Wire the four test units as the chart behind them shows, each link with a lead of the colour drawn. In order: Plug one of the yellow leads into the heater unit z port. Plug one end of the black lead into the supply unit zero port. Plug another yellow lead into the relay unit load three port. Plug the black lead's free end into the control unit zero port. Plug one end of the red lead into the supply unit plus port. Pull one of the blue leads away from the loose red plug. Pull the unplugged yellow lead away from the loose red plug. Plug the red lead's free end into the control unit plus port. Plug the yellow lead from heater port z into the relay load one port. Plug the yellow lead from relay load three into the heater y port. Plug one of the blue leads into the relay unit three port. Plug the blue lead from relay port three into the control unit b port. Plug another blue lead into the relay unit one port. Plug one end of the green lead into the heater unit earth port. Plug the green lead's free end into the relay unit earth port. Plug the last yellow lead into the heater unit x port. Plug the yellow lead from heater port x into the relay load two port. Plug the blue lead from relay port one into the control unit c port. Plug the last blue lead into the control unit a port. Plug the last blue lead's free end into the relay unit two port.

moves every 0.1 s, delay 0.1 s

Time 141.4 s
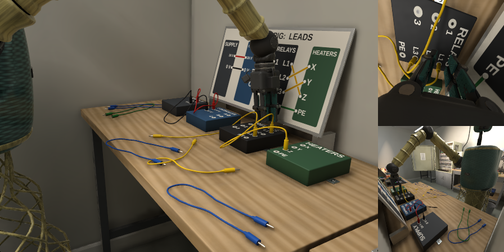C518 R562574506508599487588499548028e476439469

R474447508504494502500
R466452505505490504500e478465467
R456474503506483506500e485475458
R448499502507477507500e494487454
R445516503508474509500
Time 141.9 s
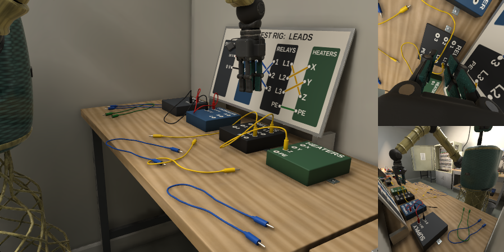C518 R546551510504600495579500562028e465421456

R445521503508474510500
R445523503508474512500
R445523503508475514500e520525461
R445523503508478518500e524533463
R446523502507481521500e527539469
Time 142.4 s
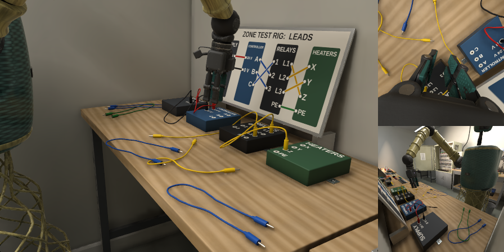C518 R516561512485599507542500591028e470426435

R447522502507486524500e528544474
R449521503507490527516e529549479
R451521503506493529500e529553484
R455522502506495528500
R463525503504497524500
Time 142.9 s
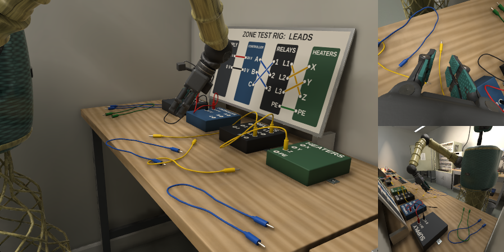C518 R489572513443581510518500598043e484448422

R472527503503497518500
R483523503502497511500
R492515502501498505500
R497508501
R498505500
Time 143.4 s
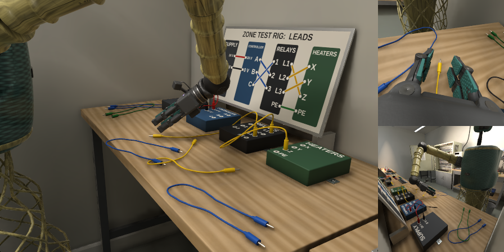C518 R476584515422562510513500599044e492466425

R499502500500500500500
hold
hold
hold
R499503502500494500500
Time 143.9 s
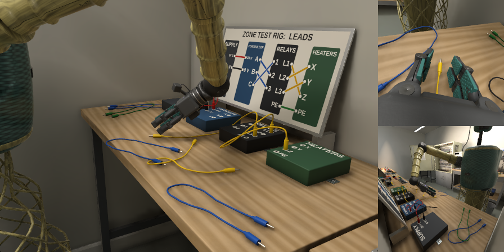C518 R475585515422562510512500599044e492467425

R498506504500490500484e505508519
R497508505500492500500
R496507502500497500500
R496507500
R496507501
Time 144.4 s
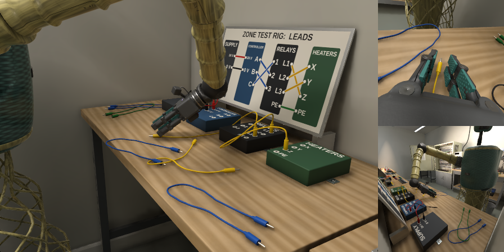C518 R474589516421561502502500600028e494470431

R497507502
R498505501
hold
R499500500
R499501500500500500491
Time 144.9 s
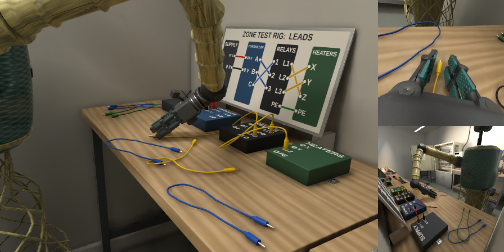C518 R473591516421562502502500600028e495471432

hold
R499501501
hold
R499501501500500500490
R499501501500500500490
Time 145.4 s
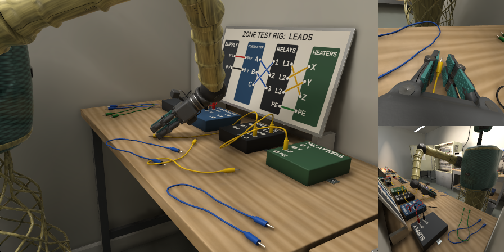C518 R473591516421562502502500600016e495471432

R499500500500500500489
hold
hold
hold
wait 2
R500488501
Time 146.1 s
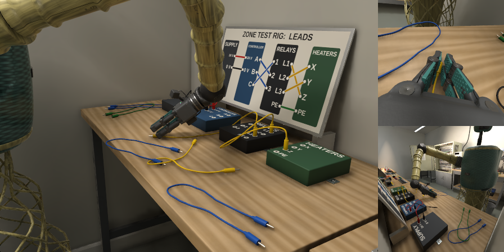C518 R473591516421562501502500600010e495471432

R499474501500499499500
R499457501500497498500e489472490
R498446501500496497500e485466489
R499439501500495496500e482461490
R498437500500493496500e480460492
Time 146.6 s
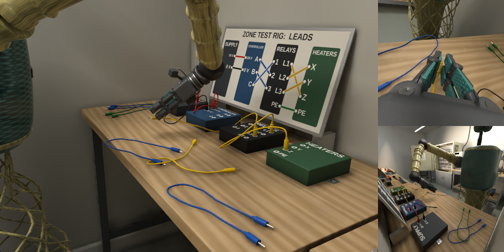C518 R473571517424565499498500600010e490460429

R500437497500491496500e480463492
R503439491500488496500e479466491
R508446479501482495500e480471489
R512456467501476495500e482477486
R513470457502473495500e485484480
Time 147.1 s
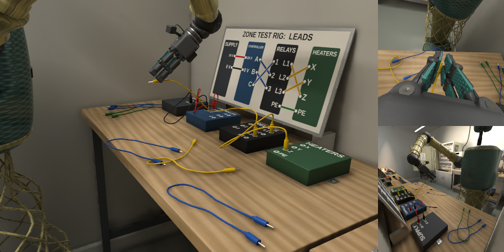C518 R475540510433572483474499597010e479440422

R512482450502472494500e487490473
R510492444502472494500e487495465
R508497441503471494500e486499459
R508499440504471495500e484504451
R508500440505471495500e482510443
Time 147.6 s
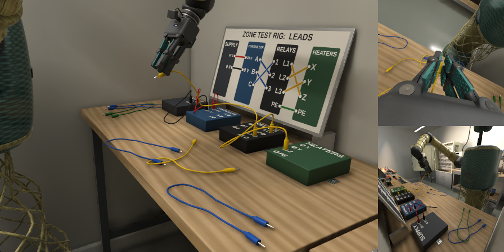C518 R481532482457580458430500572010e470435405

R508500439506472495500e478517435
R508500440507474495500e475525429
R511501445509474496500
R515503453510474497500
R525505468511474497500
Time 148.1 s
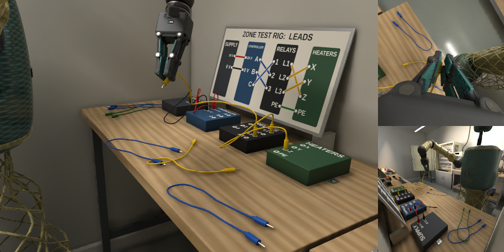C518 R486532451486589457405499530010e458446369

R536507484511474498500
R547510501512474499500e501527486
R555512513513475500500e509521497
R559513518515478502500e512515503
R560513518518481503500e513515505
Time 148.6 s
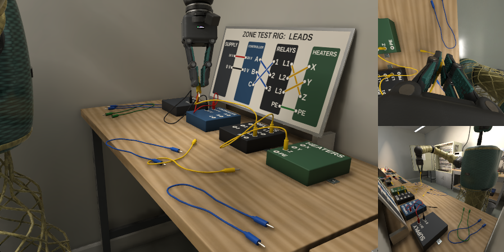C518 R509536448503597476401499484010e454463354

R561513517521487504500e513517504
R561514515523492505500e515518507
R561515515523495506500e518519510
R561516515523496507500
R560518514523497507500
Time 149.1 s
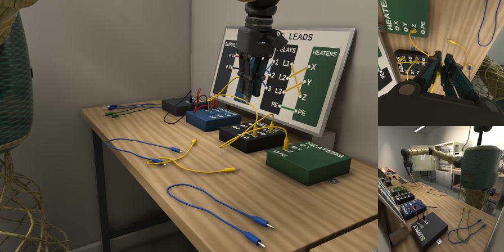C518 R541543456493599514406498465010e463470359

R558519514523497507500e527514528
R556523513522496507500e530508538
R555527511521496508500e534508549
R543532507517496506500e531512546
R526536501512495503500e523521531
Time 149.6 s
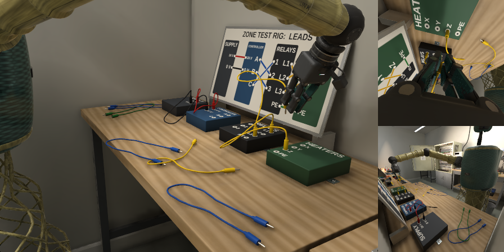C518 R571555462475584549409498458010e479476378

R512531496507495502500
R504523495504497501500
R501518498
R499517500
R499514501
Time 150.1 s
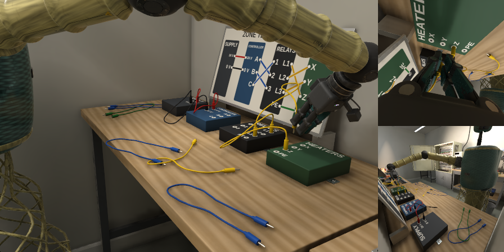C518 R576569461470578555412500452010e486485388

R500512501
R500508500
R500503500
R499500501
hold
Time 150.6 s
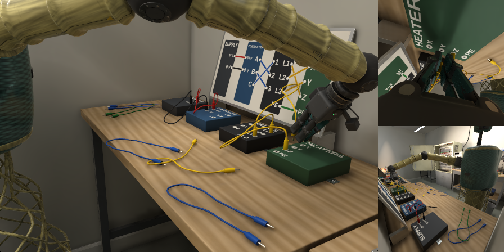C518 R576574461470578555412500452010e487487389

R499499501500499500500
hold
R500500500
R502503500
R504506500
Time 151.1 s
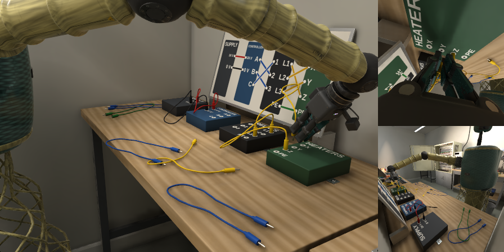C518 R576574461470578555413500451010e487488389

R504508500
R502508500
R500506500
R498505500
R499504501
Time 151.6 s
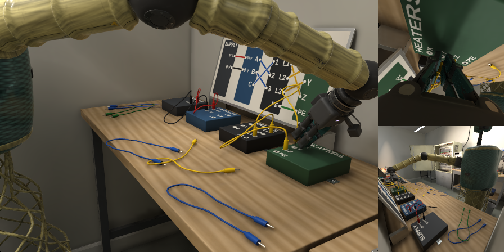C518 R577578461469578555413500451010e489490391

R499504501
hold
R499500500
hold
hold
R500500500495500497500
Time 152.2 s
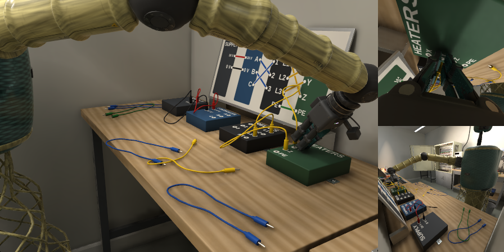C518 R577580461470578555413500451010e489491391

R500500500489500494500
R499500500485501492500
R499499500483501491500
R499499500482500490500
R499499501481500490500
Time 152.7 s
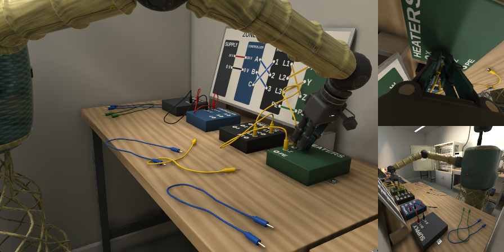C518 R577580461479589539412500452010e488482393

R499499501483500491500
R500501501485500493500
R500505500491500496500e501490511
R500509499
R500512498
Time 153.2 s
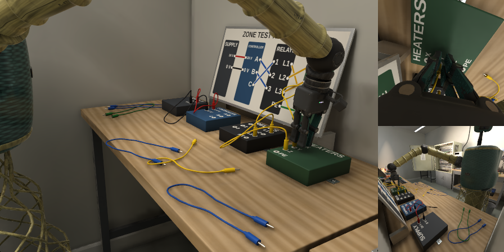C518 R577579461492599514412500452010e487468400

R500512499
R500511500
R500510500
R500507500
R500503500
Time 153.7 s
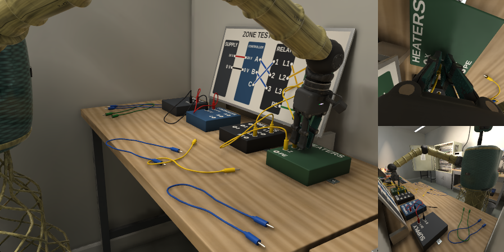C518 R577580461492599515412500452010e487469400

R500502500
hold
hold
R500501500499500500510
R500500500499500500508
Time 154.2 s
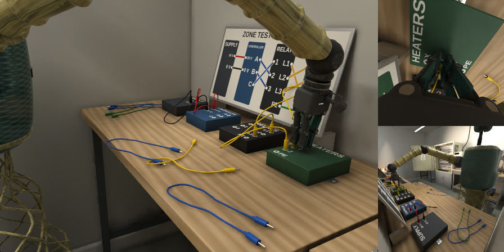C518 R577580461492599514412500452010e487469400

R500499500
R500496501500500500507
R500489499
R502481495
R503469491
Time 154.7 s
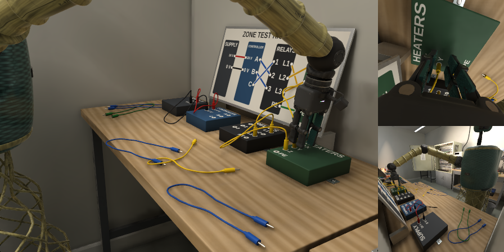C518 R577577460492599514412500452028e486468400

R501461488
R492459485
R482462482
R477470483e479485471
R477479487
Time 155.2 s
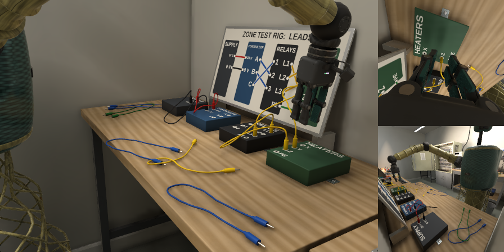C518 R574558452493599514412500452028e479459392

R482488491
R488492495
R494496498
hold
hold
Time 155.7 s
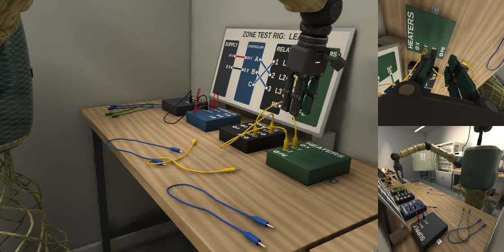C518 R567552448492599514412500452028e473455383

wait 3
R499499501
R499499501
hold
hold
R499499501
R497499503498499500500
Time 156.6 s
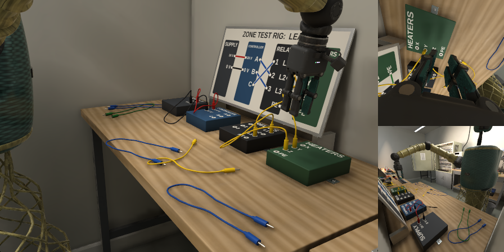C518 R567552449492599514412500452028e473455383

R493500507496499499500
R488501512493498499500e501492509
R483502516490497499500e501490513
R479503519488497498500e501485519
R476502521486497497500e500481524
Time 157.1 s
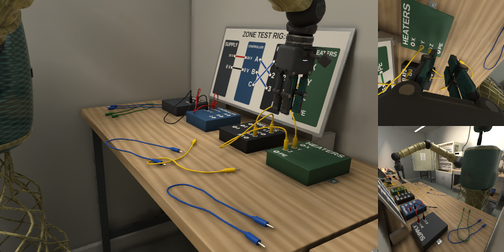C518 R561553454493600502414495449028e473451388

R473502522483496495500e500479527
R471502521482495493500e499477531
R469501521482494492500e497475533
R468500520482494490500e496475535
R468498519483493488500e495475537
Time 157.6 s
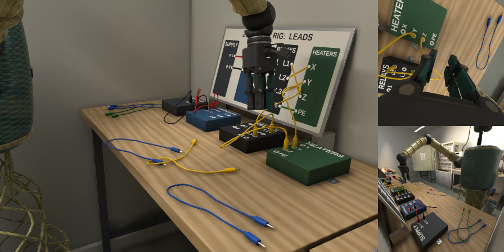C518 R546554465507595471418489444028e473439403

R469498517484493487500e493476538
R470497516485492486500e492477538
R471497514487491486500e490478537
R472496513489491487500e489480535
R474496512491491488500e489482533
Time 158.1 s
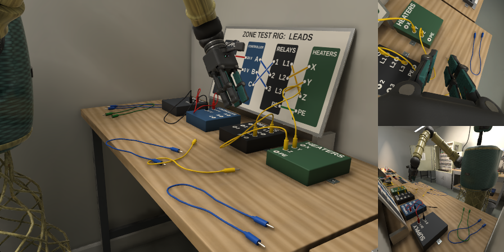C518 R530553474536579450425493435028e468426423

R476496511493491488500e489484530
R478497509495492490500
R481498507496493492500
R485498505497494494500
R489499504498495495500
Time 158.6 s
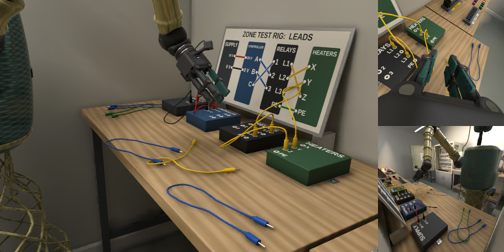C518 R518552479557564450435499424028e463418438

R493499503499497497500
hold
hold
R500500500
hold
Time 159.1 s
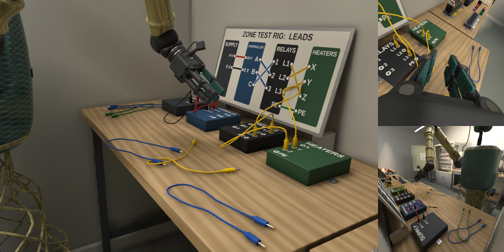C518 R516551480562562451438500422028e461417441

hold
R500500500
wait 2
R498500500
R488503496500501500500
R477507492500504499500
R465517488500507499500e504504512
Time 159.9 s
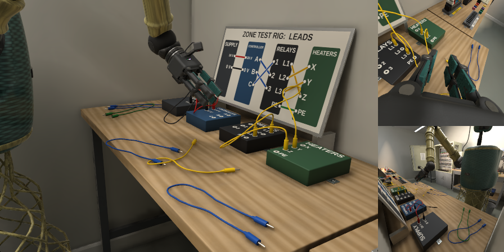C518 R512553479561562450437500423028e461416441

R456526486500510500516e511511517
R452533485500511501500e515516521
R451535485500510500500e518520524
R450536484499508500500e520523525
R453535484499506501500e520527526
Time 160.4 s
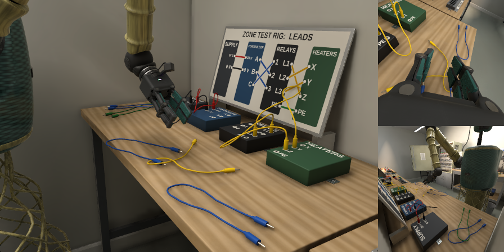C518 R488568471552561441425501434044e467423451

R466535486e521530523
R480534489500502500500e521531518
R492527492
R499518495
R501508498
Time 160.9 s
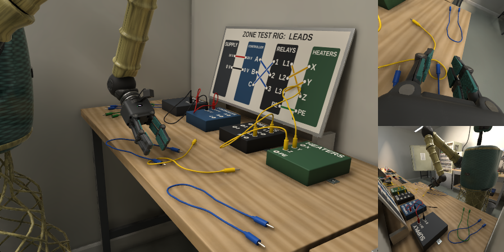C518 R475584465549561438422500438044e477438463

R500503499
R500500500
hold
hold
hold
R500505500500501501476
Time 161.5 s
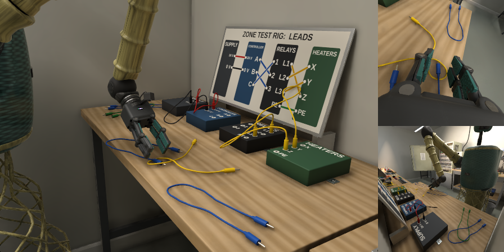C518 R475586464549561438422500438044e478440463

R500510499
R501511498
R501509497e506509499
R500506497
R500504497
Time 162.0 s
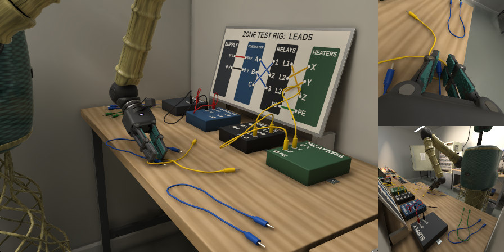C518 R476590463548562438421499439020e481443464

hold
R501502499500500500497
hold
R501503499
hold
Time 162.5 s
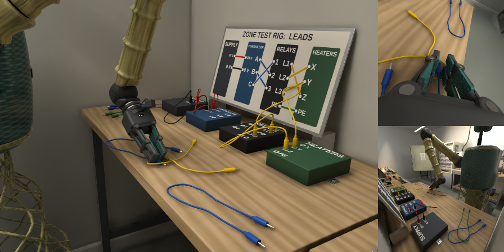C518 R476591463548562438421499439017e481444464

R501503499500500500491
R501503499500500500491
R501502499501500500494
R501502499501500500494
R501502500500500500495
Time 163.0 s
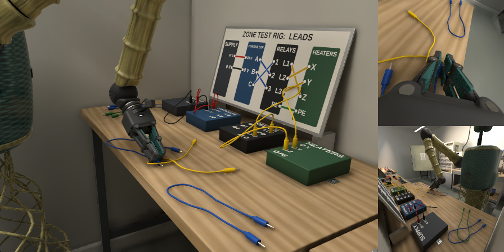C518 R476591463548562438421500439010e481444464

hold
hold
hold
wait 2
R494498509
R489490518501500500500e494493509
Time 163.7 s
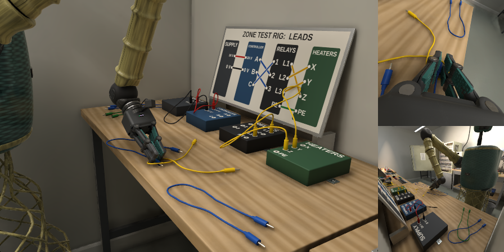C518 R475591463548562438421499439010e481444464

R489472519503501502500e486473487
R495456516507501506500e477455456
R510455517513502510500e476453425
R524460521518503513500e478467408
R535464527521503516500e482484403
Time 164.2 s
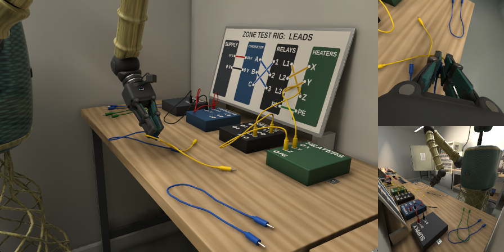C518 R475573474540575446420500440010e472429449

R539465532523502517500e488501409
R541465534524502516500e494516420
R542465534524503516500e500527431
R543466534525503516500e505534443
R543467534525502516500e510538455
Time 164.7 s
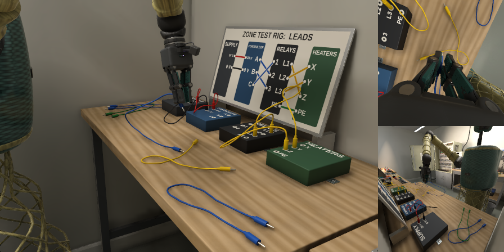C518 R497554491511598482417499445010e467431405

R545472532525502516500e514542466
R548478530526503516500e518545476
R553490526526503515500e522551483
R557503522526503515500e524551493
R555520515524503513500e523549499
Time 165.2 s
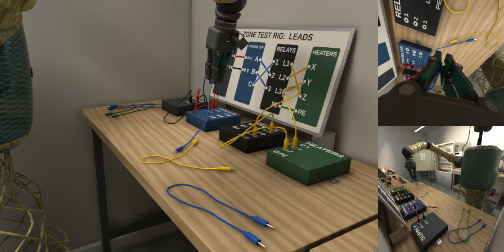C518 R522543506483595527414499448010e475453389

R548532510521503511500e520540506
R533540504516503508500e515530508
R517542499510502504500
R505535497505501502500
R501525496
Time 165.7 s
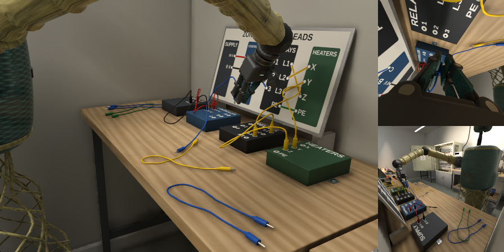C518 R541561509470579553413500451010e484472391

R500519498
R500518500
R499516501
R500512500
R499507500
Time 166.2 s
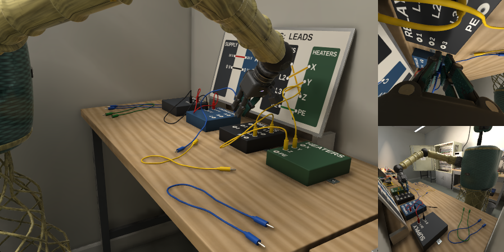C518 R541570508470579554413500451010e486478392

R499504501
R499502501
hold
hold
hold
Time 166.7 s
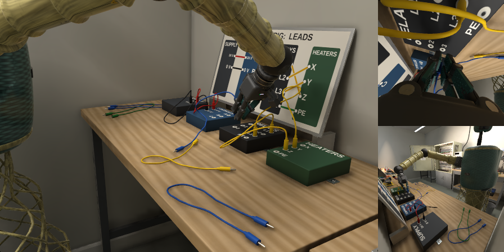C518 R541572508470579554413500451010e487479392

hold
hold
hold
hold
hold
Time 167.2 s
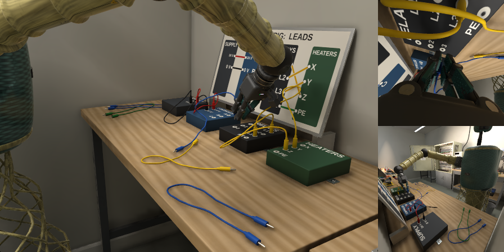C518 R541572508470579554413500451010e487479392

R500501501
R500507501501500500500
R501513502
R501513501
R500510501
